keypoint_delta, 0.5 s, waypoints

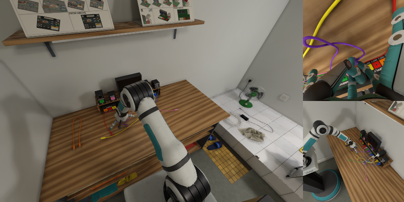R -268 826 656, -27 89 38, -51 -47 72, 25, tips 0 28 100, 112 -36 129, 2 28 146, -4 -5 137, -110 -36 130. Base. Camera 866, 0 68 73, 100 0 0

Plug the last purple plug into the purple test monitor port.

R505490492479483530496491506t500500500i500500500m496489496r502507504l499499499
